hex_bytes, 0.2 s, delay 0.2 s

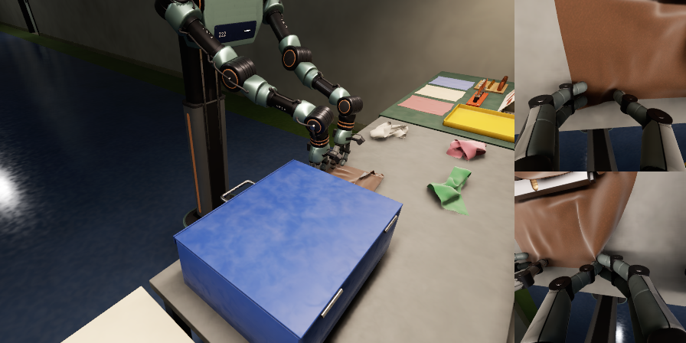R 227 592 910, 15 98 17, -64 22 -73, 0, tips 0 -6 146, 12 5 147, -12 5 146. L 321 618 1039, -8 99 -9, -65 -12 -75, 37, tips 0 28 146, 12 -27 147, -12 -27 146. Base. Camera 1458, 0 54 84, 100 0 0

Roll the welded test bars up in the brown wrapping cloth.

800800800800800800FFF80080080080080080080080080080081B806800800800B2B800800800800800800800800800800800800
